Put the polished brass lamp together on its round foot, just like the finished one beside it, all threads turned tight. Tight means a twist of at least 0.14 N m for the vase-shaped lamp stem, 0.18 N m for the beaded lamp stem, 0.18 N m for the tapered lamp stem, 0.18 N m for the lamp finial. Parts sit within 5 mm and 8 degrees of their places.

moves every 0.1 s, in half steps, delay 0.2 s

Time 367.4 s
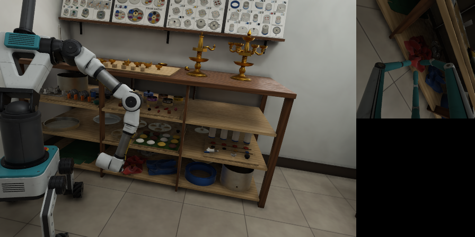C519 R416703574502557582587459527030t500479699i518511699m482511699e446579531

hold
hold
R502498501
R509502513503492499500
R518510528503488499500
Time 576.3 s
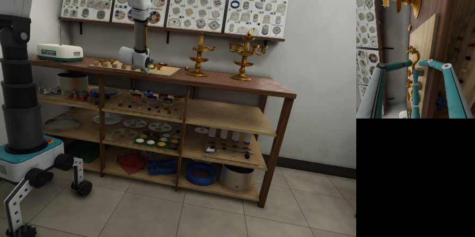C519 R455540592519523595454588487022t500482699i515508699m485509699e450443483

R497476486482500503500t500494500i506504500m494504500
R495456475463500505500t500493500i507504500m493504500
R491440466448500507500e466394409
R484444469445498508500e460412417
R483458475450498508500e466432438
R484468480458498506500e477448469
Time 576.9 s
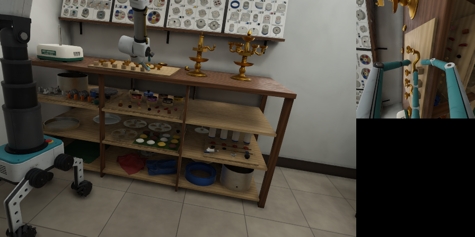C519 R454535588518544588452582469037t500475699i521512699m479512699e445428470

R484476485465498506500e491440499
R484478488468498506500
R482482491468498506500
R484482492469500504500
R484484492471500505500
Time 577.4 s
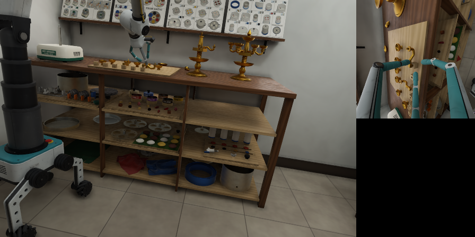C519 R452530582514571569448565444037t500475699i522512699m478513699e443413470

R487484491469500504500
R483484489463498505500
R480482487458498506500
R476480485451498509500
R474480481446498510500
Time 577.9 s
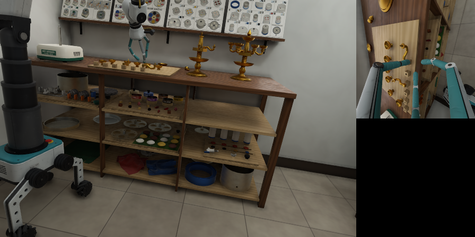C519 R449528578510587549446546430037t500475699i522512699m478513699e441389493

R470478476441498510500
R465478473441498510500
R461476465450498508500e438454615
R458476459465500506500e463474550
R468480461479500503500e487490506
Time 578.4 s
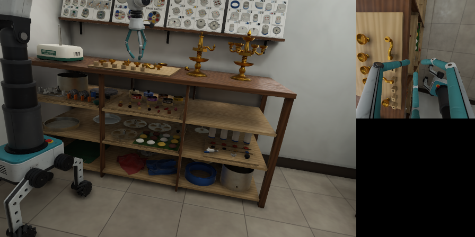C519 R442525571502600509444509417037t500475699i522512699m478513699e426370528

Re501500491
hold
hold
hold
hold
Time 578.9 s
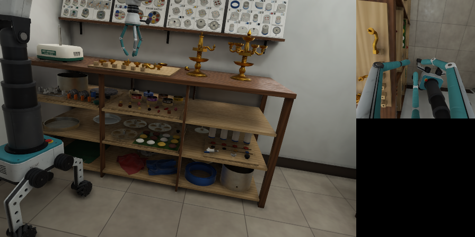C519 R438523565500600500444500417037t500475699i522512699m478513699e424368529

Re516510486
Re526516471
Re534524458
Re538530448
R497498498e540534445
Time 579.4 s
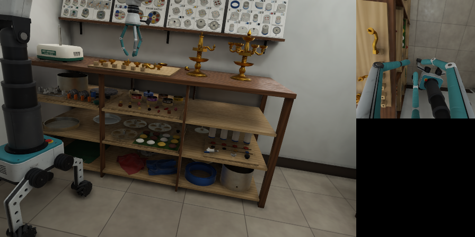C519 R438523565500600500444500417037t500475699i522512699m478513699e426369525

Re543540440
Re546546437
Re547552430
Re547562430
Re547570423
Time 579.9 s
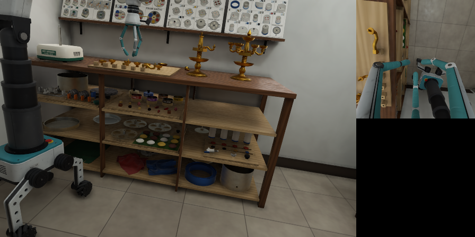C519 R438523565500600500444501417037t500475699i522512699m478513699e434377512

Re547580423
Re545588422
Re541594424
Re536600428
Re531604437
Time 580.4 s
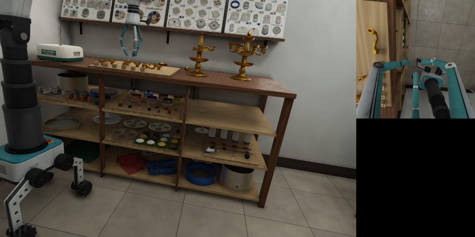C519 R438523565500600501444501417037t500475699i522512699m478513699e443393496

Re526604441
Re520598451
Re515592462
Re510576473
Re507564478
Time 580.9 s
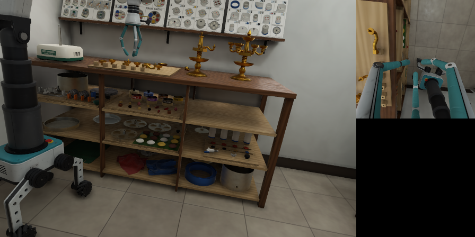C519 R438523565500600501444501417037t500475699i522512699m478513699e448414484

Re504552483
Re502546482
hold
Re500518493
hold
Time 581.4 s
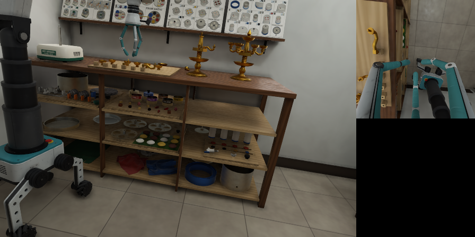C519 R438523565500600501444501417037t500475699i522512699m478513699e449426480

hold
hold
hold
B499497505
B496489514
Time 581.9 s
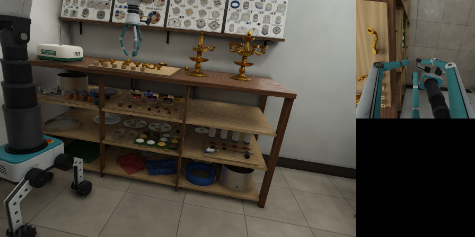C519 R438523565500600500444500417037t500475699i522512699m478513699e449428480

B493478527
B491468539
B489459549
B487452559
B486446567
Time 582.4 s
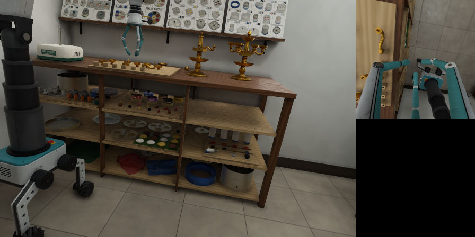C519 R443522573501600500455500411037t500475699i522512699m478513699e463427488

B485441573
B484438577
B484437579
B484437579
B484439576
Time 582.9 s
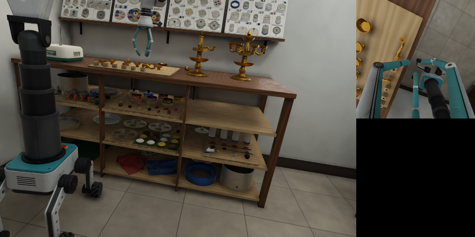C519 R454523591500600500481500402037t500475699i522512699m478513699e494427514

B485442572
B486447566
R494496498500500500500 B488454558
B490462548
B492470537
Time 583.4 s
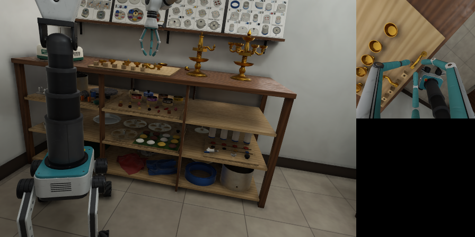C519 R457523610500600500505500400037t500475699i522512699m478513699e516428546

R493494496 B494480525
B497490512
hold
hold
hold
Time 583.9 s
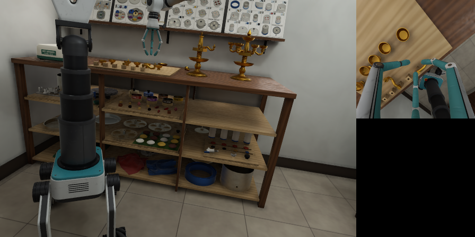C519 R457523614500600500512500401037t500475699i522512699m478513699e521428557

hold
hold
hold
hold
hold
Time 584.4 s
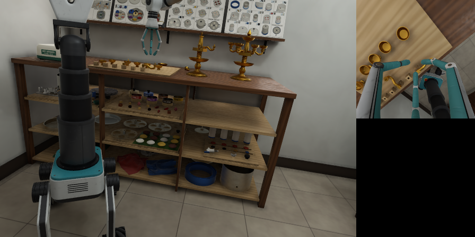C519 R457523614500600500512500401037t500475699i522512699m478513699e521428557

hold
R504484486501504503500
R509474470502508508500
R520482451500520522500
R524502437502530534500
R527526436500538540500
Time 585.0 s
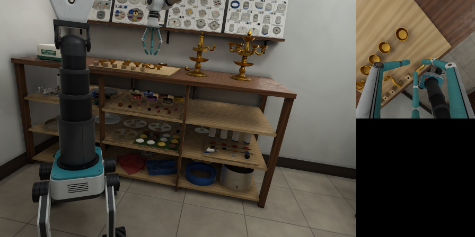C519 R458520612497600501509501400037t500475699i522512699m478513699e522420551

R522538443500536540500
R512544463499524528500
R500540481500512514500
R495526492
R495512497
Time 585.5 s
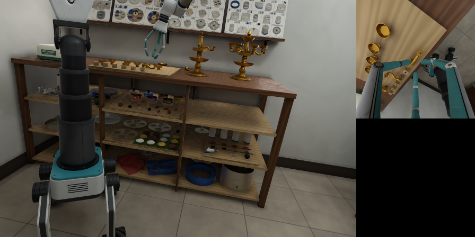C519 R461528600472596504485500401037t500475699i522512699m478513699e523408536

hold
hold
R497498498
hold
hold
hold
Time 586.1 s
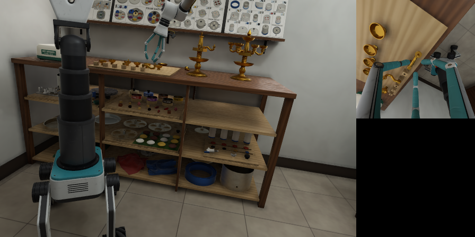C519 R461529600472596504485500401037t500475699i522512699m478513699e523409536

R498498499
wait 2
R494512498
R489526498
R487540499498502499500
R486544500
R486540500
R488532500
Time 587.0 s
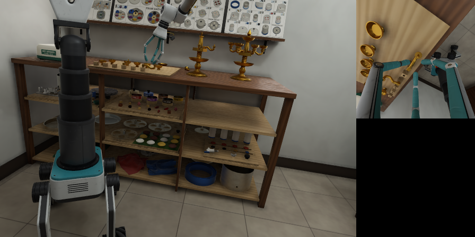C519 R459534600472596504484500401037t500475699i522512699m478513699e523412541

R491520499
R493510500
hold
R497500498
hold
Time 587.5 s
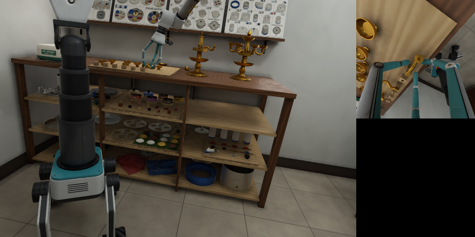C519 R457540601472596504484499401037t500475699i522512699m478513699e523416544

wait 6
R497500498t500504500i496498500m504498500
hold
Rm504498500
Rt500504500i497498500m504497500
R498498496i497498500m504497500
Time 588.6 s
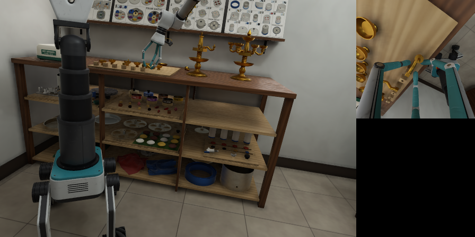C519 R457541601472596504484499401029t500479699i518511699m482511699e523416545

Rt500504500i497498500m504497500
Rt500504500i497498500m504498500
Rt500499500i497498500m504498500
Ri497498500m504498500
Ri497498500m504498500
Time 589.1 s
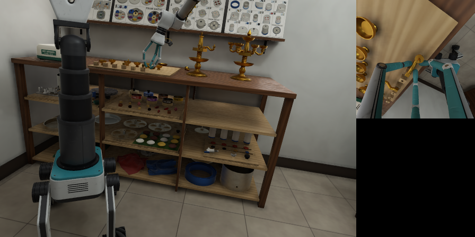C519 R457541601472596504484500401019t500483699i514508699m488507699e523416545

Ri497498500m504498500
R498498499i497498500m504498500
Ri497498500m504498500
Ri497498500m504497500
R498498499502500501500i496498501m500499500
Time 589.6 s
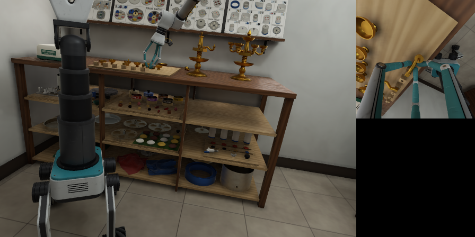C519 R457541601472596504484499401012t500481699i509505699m493504700e523416545

Ri499500500m501499499
Rt500507498i492495496m510494495
Rt500514495i484490491m519488491
Rt500519494i478487489m524485488
Ri480488490m522486488
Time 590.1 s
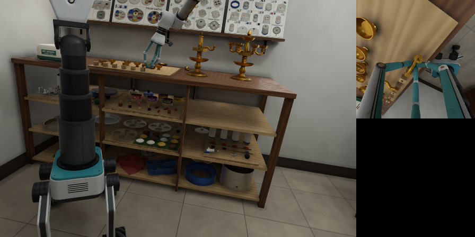C519 R457541601472596505484500401006t500483698i505504698m496503699e523416544

Ri480488490
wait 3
R499496497
hold
hold
R499494497
R499490497
R499486497
R499482497
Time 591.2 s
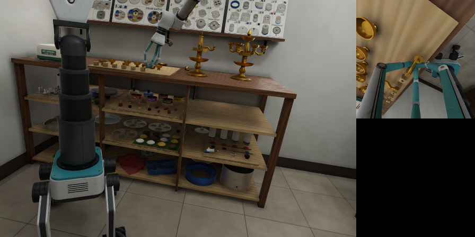C519 R457541601472596505484500401005t500484698i505503698m497503699e523415544

R498478496
R497472498m522486488e503496485
R497468498
R498464499
R501458498
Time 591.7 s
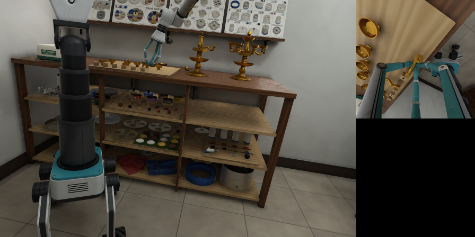C519 R457536601472596505484500401005t500484698i505503698m497503699e524414542

R505452503501496498500
R520446517503484495500
R536444533505468492500
R555444555509446487500
R568444565510426480500
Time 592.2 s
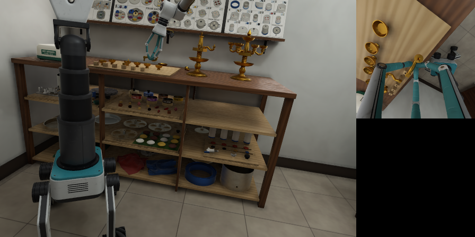C519 R462525604475597503496503400005t500484698i505503698m497503699e523410538

R573448571510412478500
R572450570509404475500
R568452568505400477500
R566454564502398478500
R563456562499398480500e495552552
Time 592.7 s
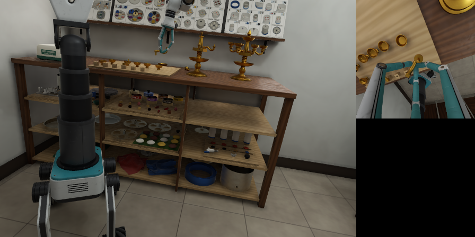C519 R479515619491600497561503421005t500484698i505503698m497503699e523415543

R562458559496398481500
R559458559491398480500
R562458559489398481500
R561458561483398482500
R565456561479398484500
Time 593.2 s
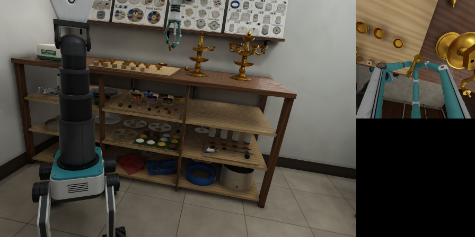C519 R493507631507599491597491479005t500484698i505503698m497503699e522426555

R569454566475400487500
R571454567473404487500
R564458560476420489500
R553464551479436491500
R548466543484450492500e471508545
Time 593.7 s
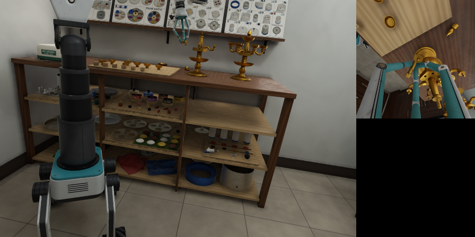C519 R511497646525596484583487555005t500484698i505503698m497503699e515441570

R544478538485458493500e473494542
R544494538490468494500
R532514528493478496500
R519526515
R505526503
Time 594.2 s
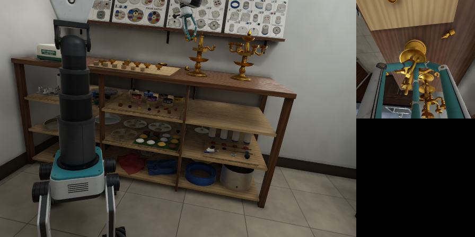C519 R521495654532593483566491575005t500484698i505503698m497503699e510442578

R498516499
R498508496
R498500496
hold
hold
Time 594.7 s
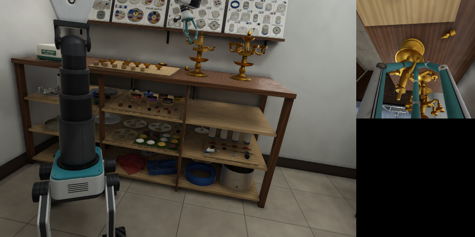C519 R522500655533593483564491576005t500484698i505503698m497503699e510443578

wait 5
R499498497502502501500
R502500494504504500500
R503504492508508503500
R501506491
R500506493
R498506496
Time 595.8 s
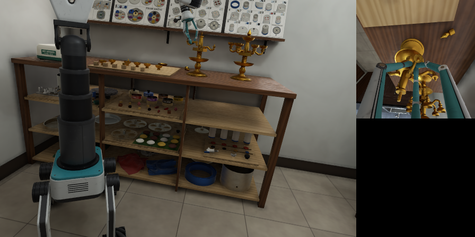C519 R522501655532594485567489574005t500484698i505503698m497503699e511442576

R497504498
R492502497
R491500496
R492498497501500503500
R498498499498500506500
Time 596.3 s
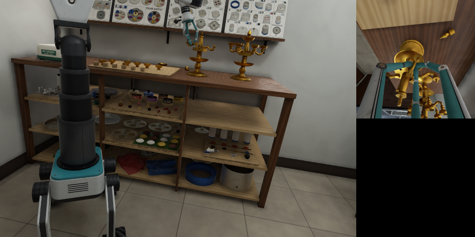C519 R522503654531594485567489573005t500484698i505503698m497503699e512442576

R502498497499500509500
R503498495499500509500
R503498495501500510500
R505496496500500512500
hold
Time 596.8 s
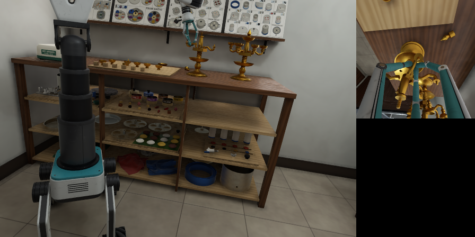C519 R522503654527595485568493573005t500484698i505503698m497503699e512442576

R501496498
hold
hold
hold
hold
